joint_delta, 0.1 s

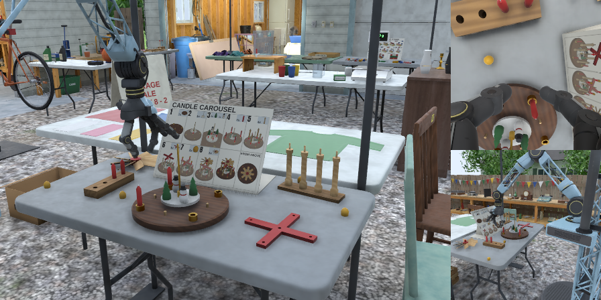R joints -7 38 15 103 -17 38 28, 709 209 156, 6 -1 -100, 100 7 6, 40, tips 0 -33 176, 30 125 157, 0 30 178, -30 125 157. Torso joints 488. Base. Camera -29 -978 578, 65 69 -30, 72 -69 -1

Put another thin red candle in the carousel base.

R416495454502528496661501t500500500i500500501m500501500r500500500 T501
